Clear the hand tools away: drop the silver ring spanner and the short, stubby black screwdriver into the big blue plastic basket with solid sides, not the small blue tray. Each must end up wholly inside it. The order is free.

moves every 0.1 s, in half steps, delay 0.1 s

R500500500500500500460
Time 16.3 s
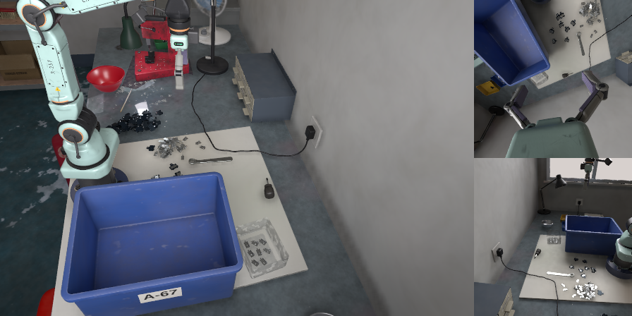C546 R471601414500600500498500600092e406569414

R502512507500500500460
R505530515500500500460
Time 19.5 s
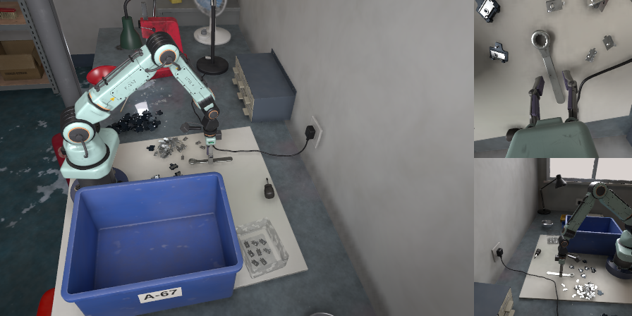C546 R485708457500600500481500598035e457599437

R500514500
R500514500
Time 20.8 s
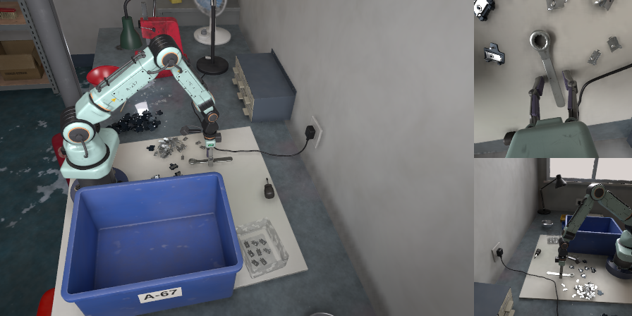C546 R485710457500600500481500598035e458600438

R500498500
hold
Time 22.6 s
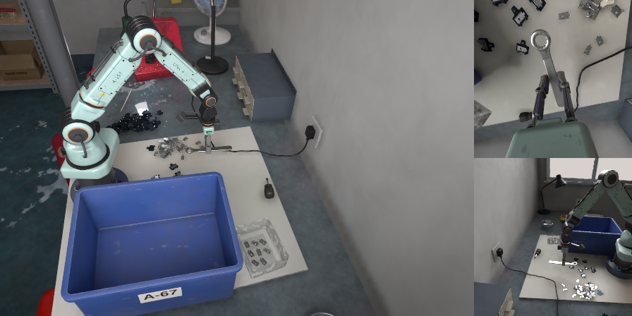C546 R483692452500600500481500598016e448588432

R482420431
R478410415
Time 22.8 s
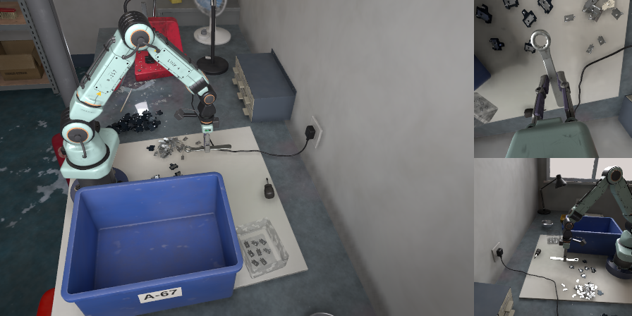C546 R482686448501600500481500598016e445584429

R475408406
R472412398
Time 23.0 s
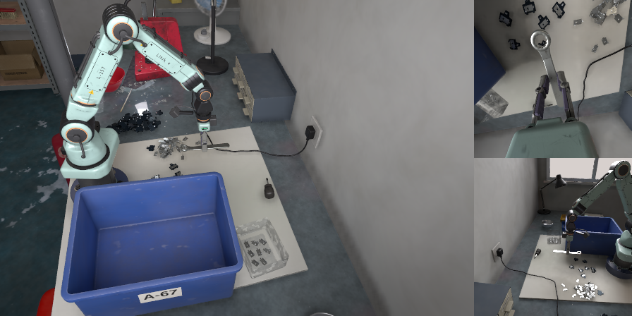C546 R480678440501600500481500598016e439579425

R470416394
R470424388
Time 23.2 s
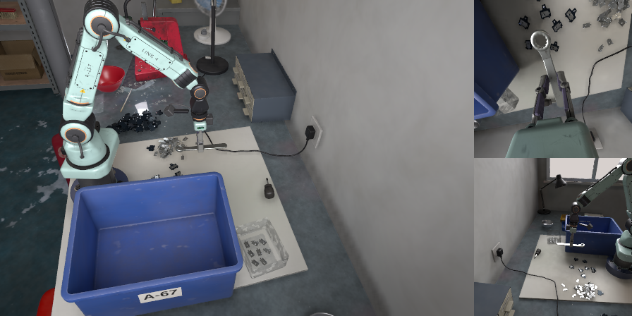C546 R478670432501600501481500598016e431575420

R470432385
R468442381
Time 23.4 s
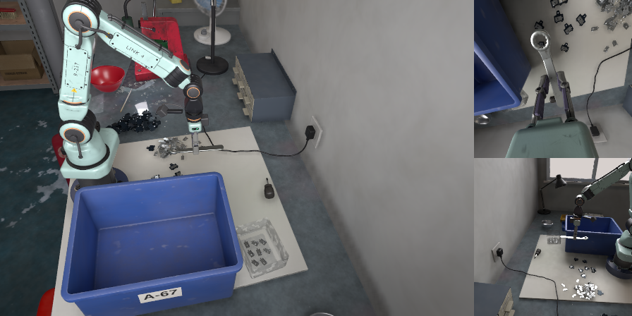C546 R474662420501600501481499598016e420571416

R468452375
R469470371
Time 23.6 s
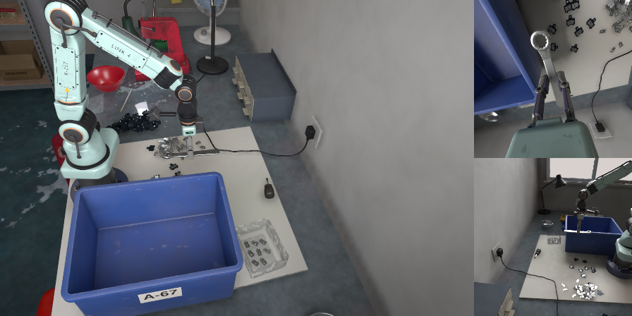C546 R472659412501600501481499598016e417570414

R472488368
R478512368
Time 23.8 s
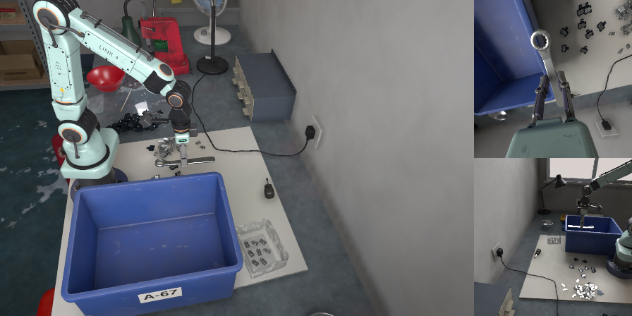C546 R469656398501600501481499598016e413570412

R483532370
R491556377
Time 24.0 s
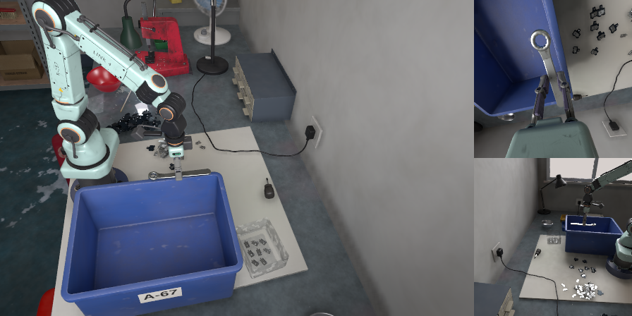C546 R468657389500600501481499598016e414570411

R497574385
R503590397
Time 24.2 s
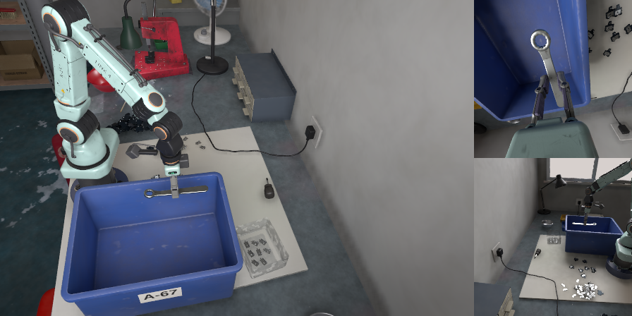C546 R467664377500600501481499598016e423572407

R508600406
R512610419
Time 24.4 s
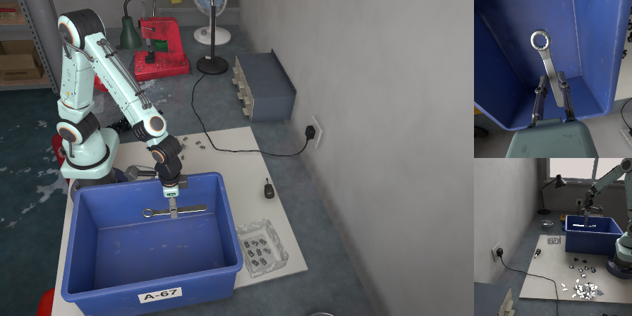C546 R467672368500600501481499598016e431576402

R513616430
R513622444
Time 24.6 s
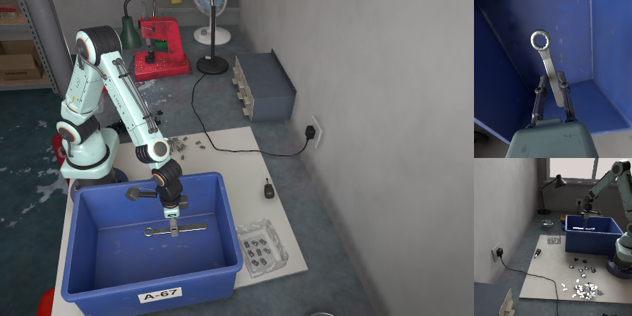C546 R468682362500600501481499598016e439581396

R510624457
R509614473
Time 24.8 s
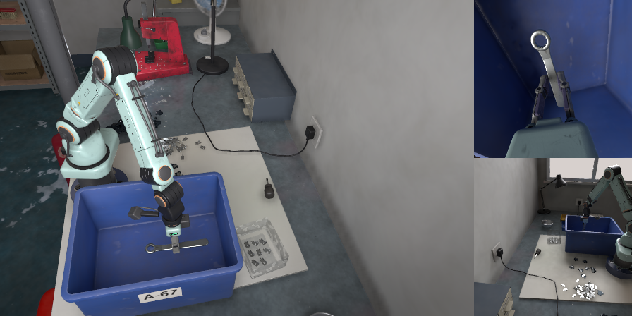C546 R469690358500600501481499598016e443585393

R506598484
R505570494
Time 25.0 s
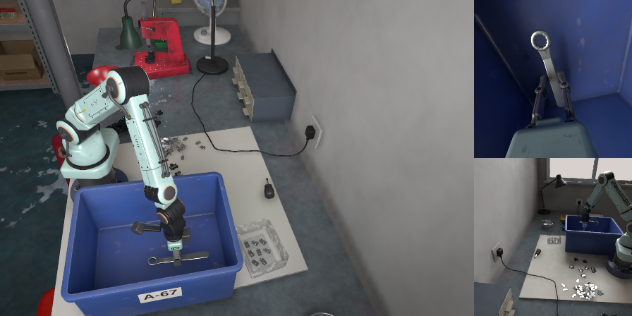C546 R470702355500600500481500598016e451595386

R503546497
R501524499
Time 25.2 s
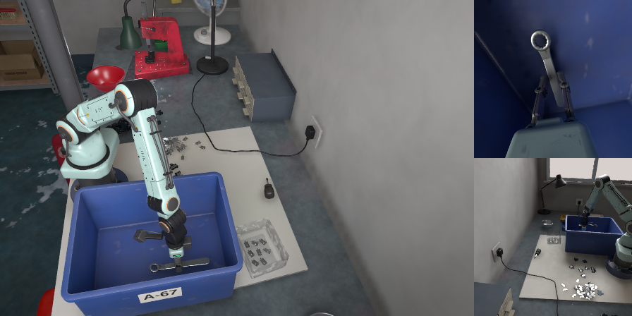C546 R470706355500600500481500598016e452597385

R500512500499500501537
hold
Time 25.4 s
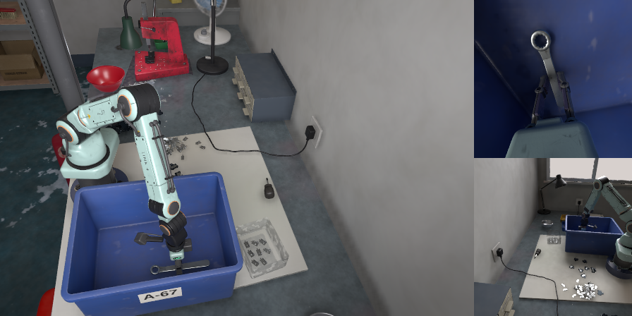C546 R470708355500600500481500598016e454599384

hold
hold
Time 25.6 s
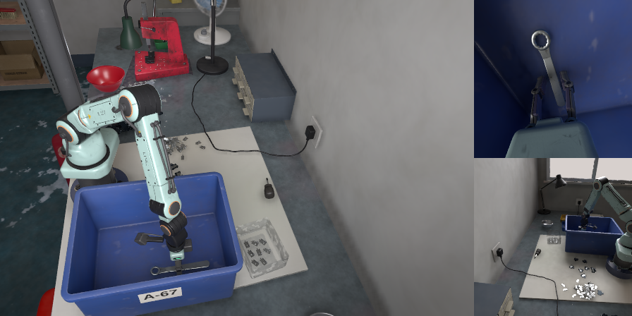C546 R470708355500600500481500598044e454599384

hold
hold
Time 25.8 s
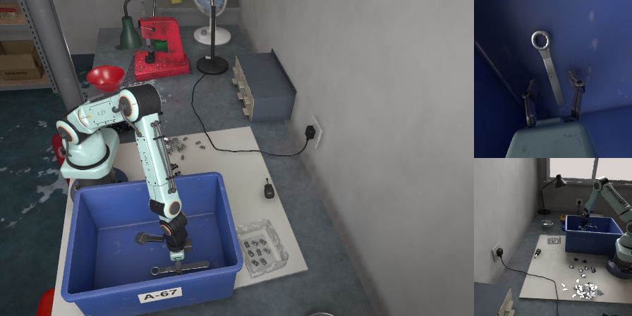C546 R470708355500600500481500598053e454599384

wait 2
R501480501
R501456501
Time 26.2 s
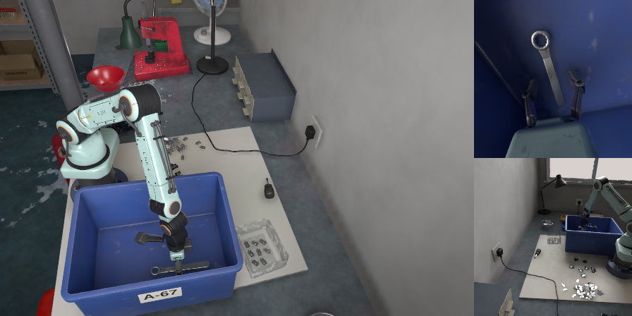C546 R470708355500600500481500598053e454599385

R505418507500494500500
R508394515500486500500
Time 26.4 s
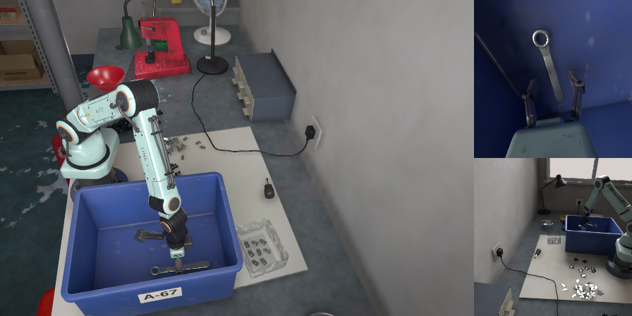C546 R470702355500600500480500598053e451595387

R517376526500474500500
R523372537500464500500
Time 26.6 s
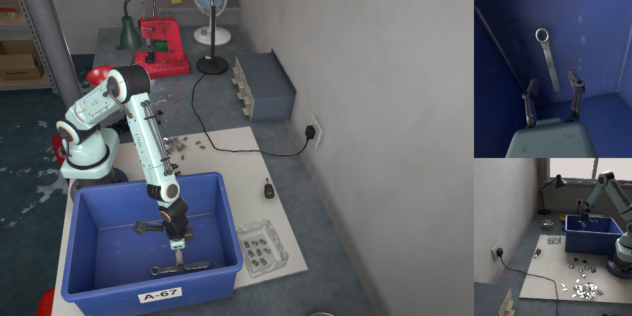C546 R471694357500600500476500597053e449592389

R530376547501456501500
R538382556501452501500
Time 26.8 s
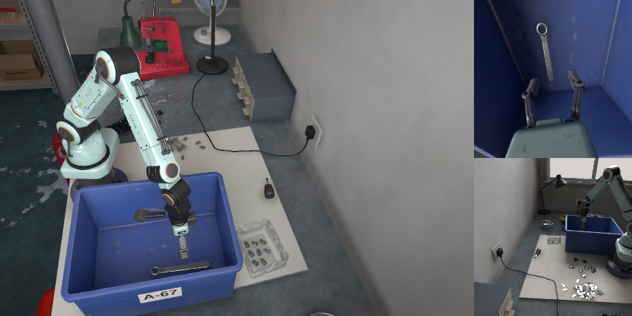C546 R473683360500600499466501594053e444585394

R548392566501452501500
R555400573500452500500
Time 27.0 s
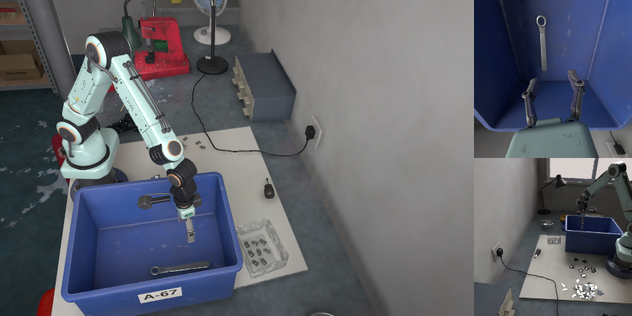C546 R477671366500600500449500586053e437579401

R567414578500452500500
R577428585501452499500
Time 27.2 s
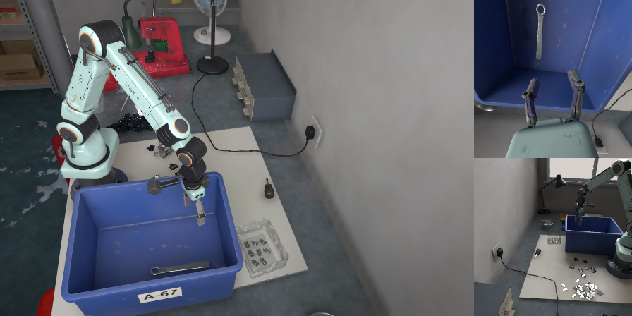C546 R481665371500600500441500580053e436578403

R590452588501452499500
R596474591500452500500
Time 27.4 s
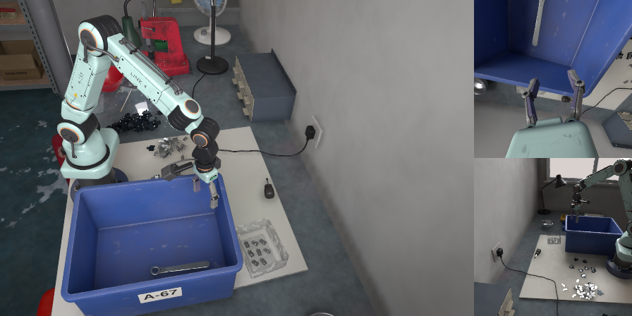C546 R488658378500600500430500571053e435577406

R600500589500452500500
R600518589500452500500
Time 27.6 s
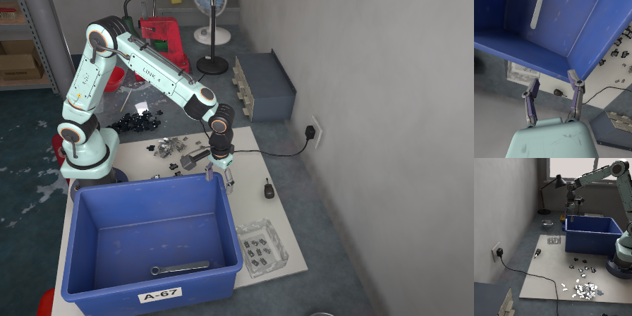C546 R498656388500600500418500557053e440579409

R597536587501452499500
R595548585501452499500
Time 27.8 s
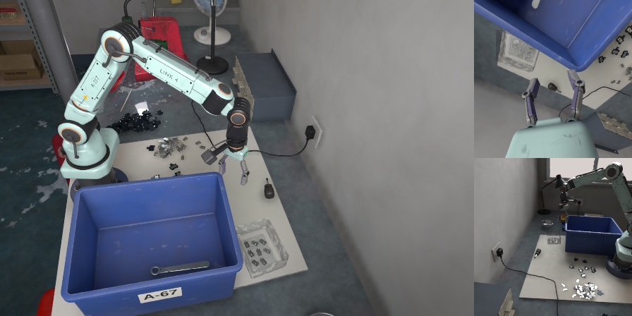C546 R507659396500600500411500545053e446583411

R591560581500452500500
R588570578500452500500
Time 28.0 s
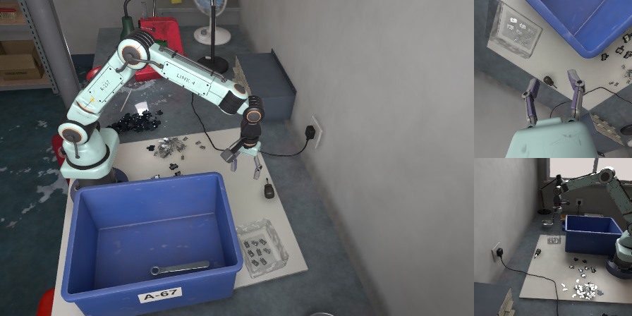C546 R513662401500600500406500535053e449586411

R584580574500452500500
R578588569501452499500
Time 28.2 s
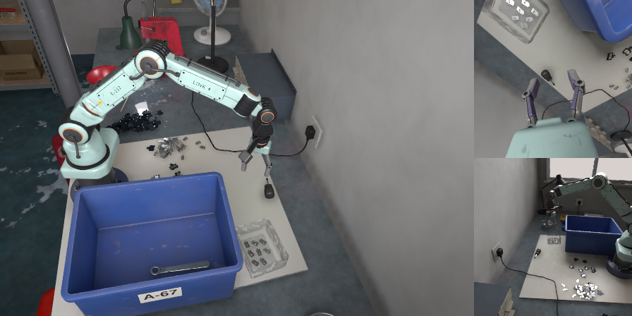C546 R521668408499600500402499521053e456592414

R569600561501458499500
R559610554501464499500
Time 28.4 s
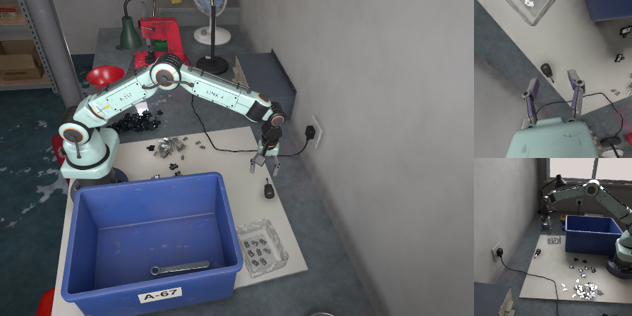C546 R527676414499600500400499507053e463601416

R543612539501476499500
R526604524
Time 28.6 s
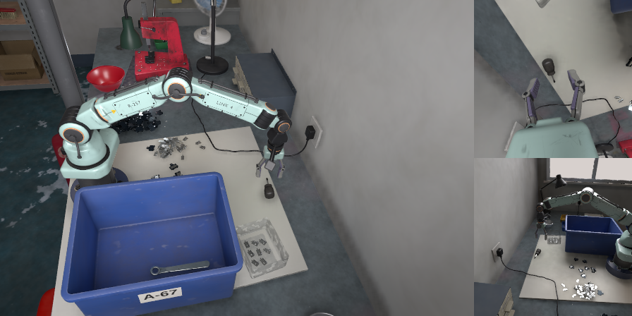C546 R533688419499600500400499495053e470614418

R513582509
R506558503
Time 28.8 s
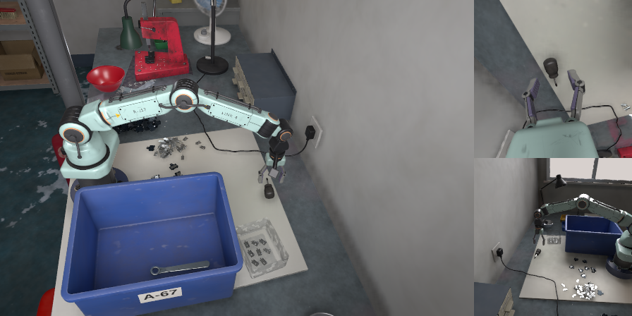C546 R534694421499600501400499493053e472618418

R503530500499500499500
hold
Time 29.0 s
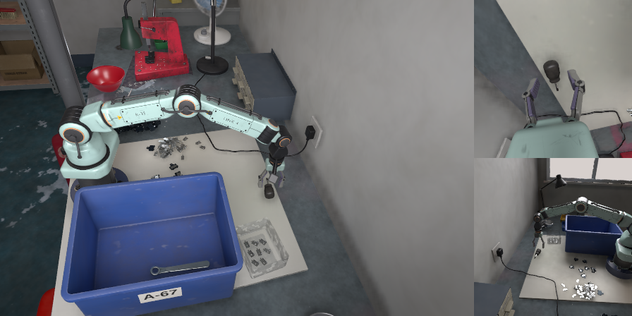C546 R535699421500600501400500493053e473622419

R500502500
hold
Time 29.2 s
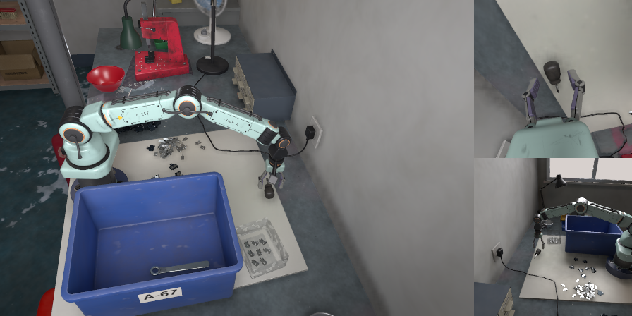C546 R535700421500600500400500493053e473623419

hold
R499514499500502500500
R500530497
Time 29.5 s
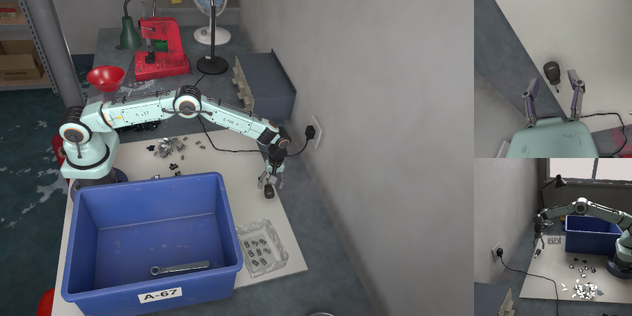C546 R535700421500600500400500493053e473623419

R500544497500504500500
R501546499
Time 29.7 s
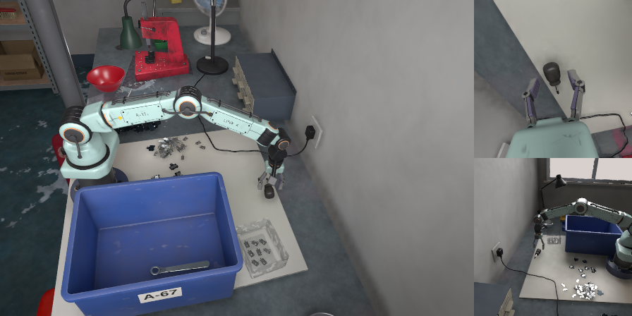C546 R535703420500600500400500494053e474625419

R500538500
R500526500
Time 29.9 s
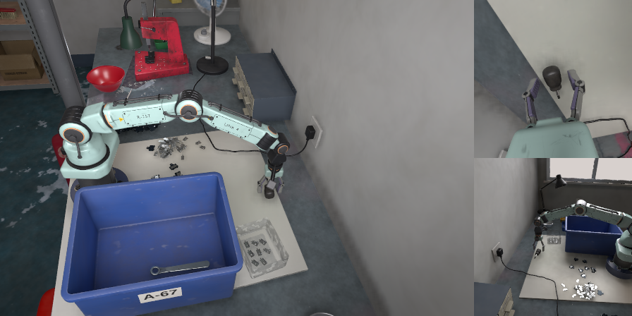C546 R535706420500600500400500494053e474626419

hold
hold
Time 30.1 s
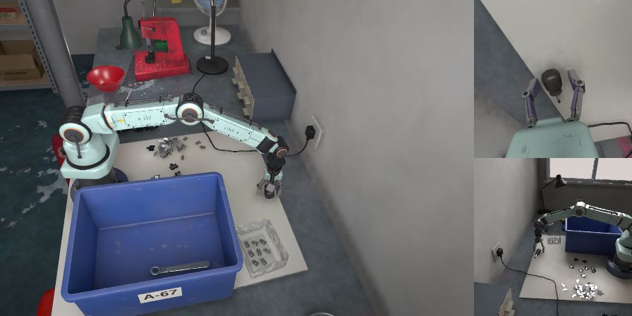C546 R535709420500600500400500495053e474629419

hold
R500500500500500500460
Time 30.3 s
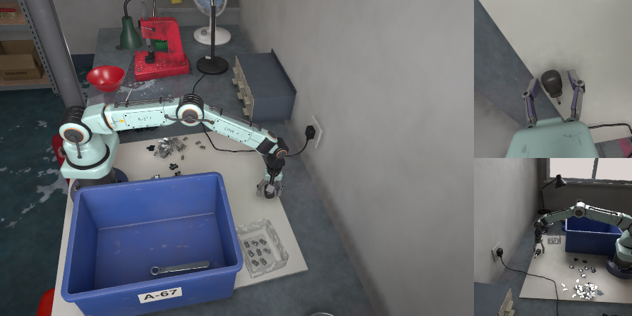C546 R535709420500600500400500495053e474629419

R500500500500500500460
R500500500500500500460
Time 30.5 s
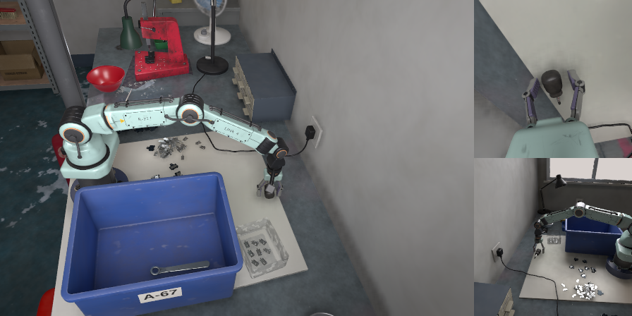C546 R535709420500600500400500495045e474629419

R500500500500500500460
R500500500500500500490
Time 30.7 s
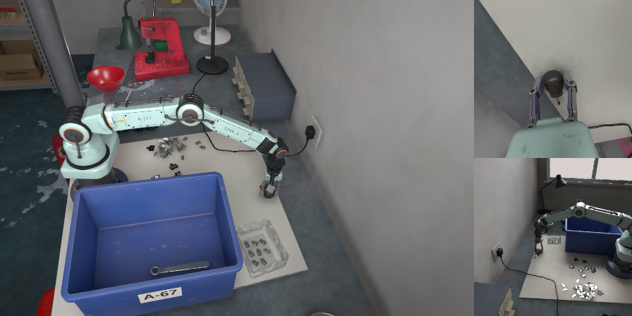C546 R535709420500600500400500495034e474629419

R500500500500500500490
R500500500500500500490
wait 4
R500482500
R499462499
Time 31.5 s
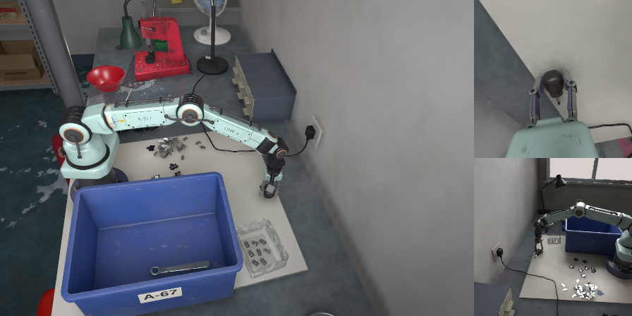C546 R535709420500600500400500495033e474628419

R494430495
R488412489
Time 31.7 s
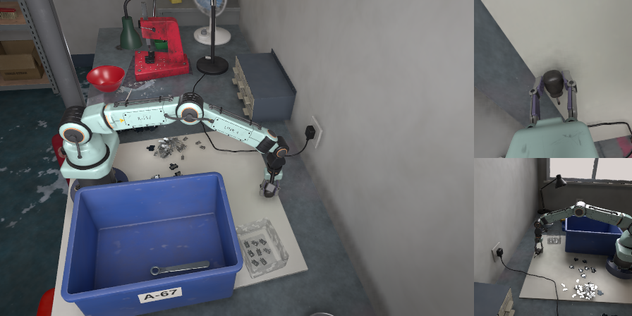C546 R535707420500600500400500495033e474627419

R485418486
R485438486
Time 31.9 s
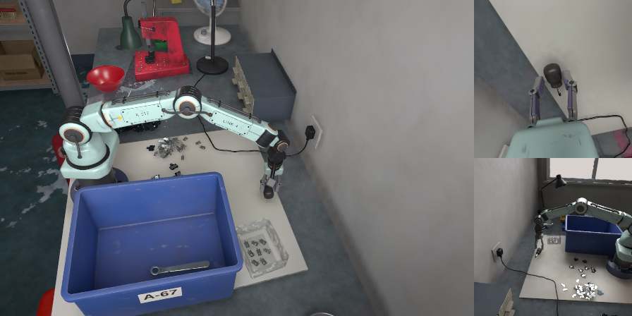C546 R534700419501600500400501495034e473621419

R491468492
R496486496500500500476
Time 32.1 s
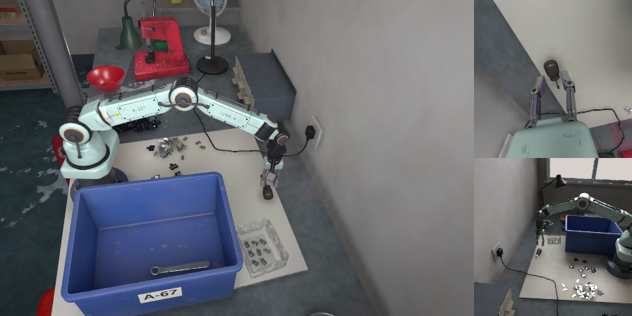C546 R533694418500600500400500495024e471616419

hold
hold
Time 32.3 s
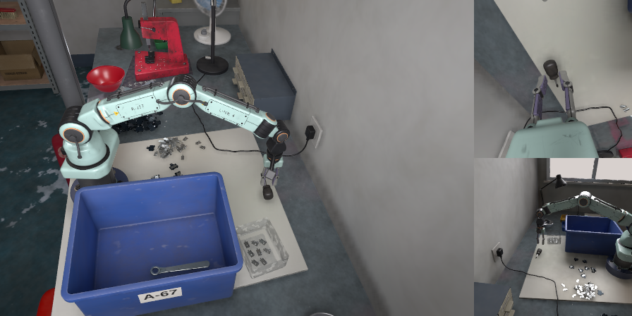C546 R532692418500600500400500495021e470614418

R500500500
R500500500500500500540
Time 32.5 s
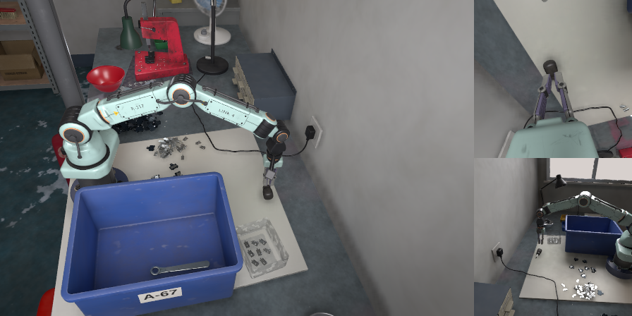C546 R532692418500600500400500495000e470614418

R501508501500498500540
R504518504500496500540
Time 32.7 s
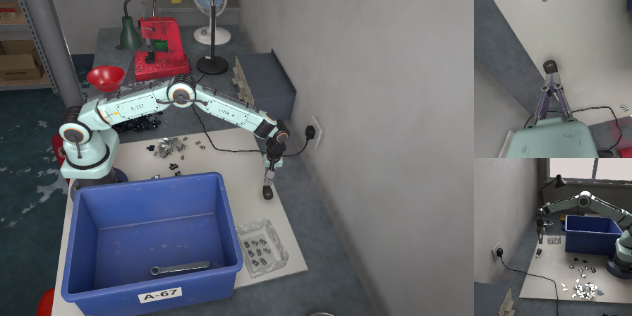C546 R532692418500600500400500495000e470614418

R507530507500492500540
R509538508500490500540
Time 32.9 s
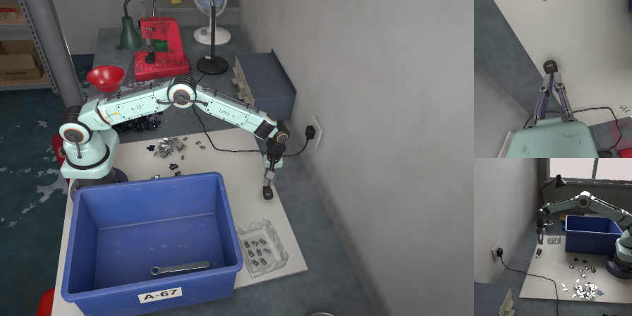C546 R532693418500600500400500494011e471615418

R509536505500492500524
R506530503500494500500
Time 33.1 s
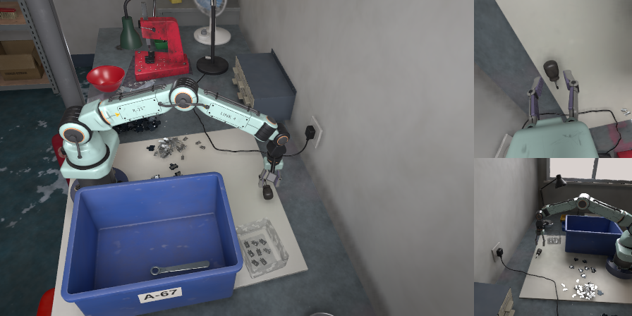C546 R533696419500600500400500491048e472618419

R503518500
hold
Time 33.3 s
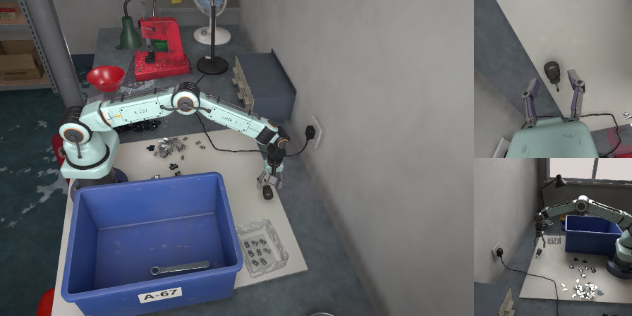C546 R534699419500600500401500489053e473621419

R500502500
hold
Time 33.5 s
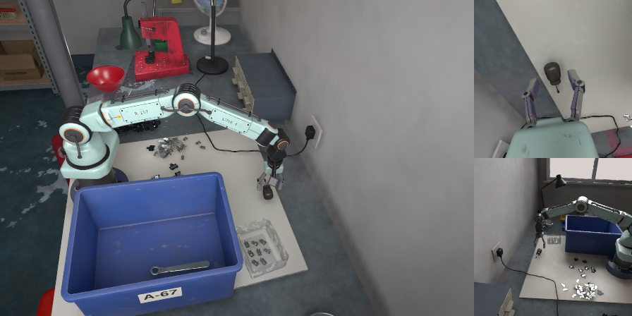C546 R534700419500600500401500488053e473621419

hold
R500516503
R500530503499502501500
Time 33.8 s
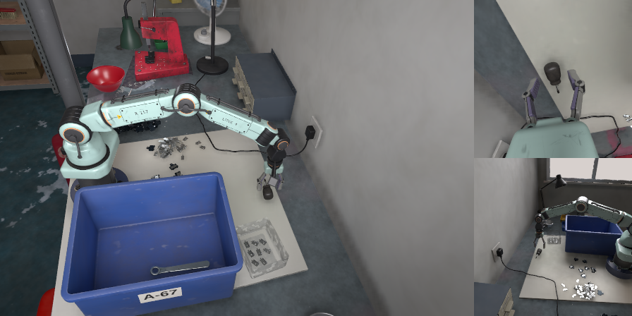C546 R534700419500600500401500488053e473621419

R500546503
R501546501500504500500
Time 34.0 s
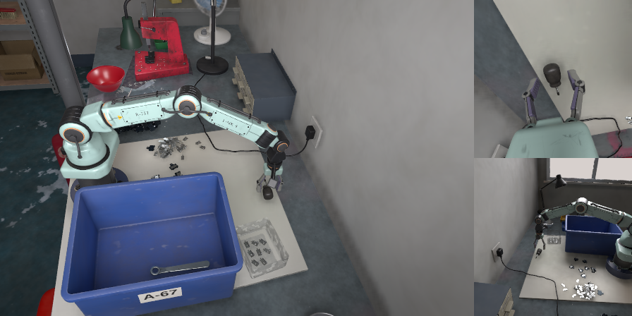C546 R534704419500600500401500489053e473624419

R500538500500502500500
R500526500
